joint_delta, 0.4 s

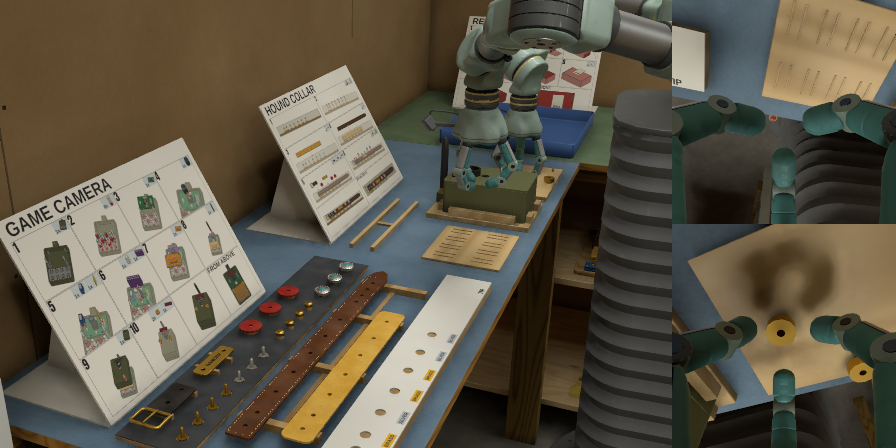R joints 96 41 -121 121 -122 76 24, 401 -194 47, -1 0 -100, -80 -59 1, 44, tips 0 -30 146, 26 15 147, -26 15 146. L joints 117 44 -127 121 -104 77 -3, 420 225 152, -1 -1 -100, 64 -77 0, 29, tips 0 23 133, 20 -11 133, -19 -11 133. Torso joints 418. Base. Camera 173 1632 663, 32 -87 -38, -94 -34 0

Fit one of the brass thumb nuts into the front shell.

R499498501498501500500502t500498501i502501500m498501501 L500500500500500500500501t500501500i499499500m500500500 B500500500
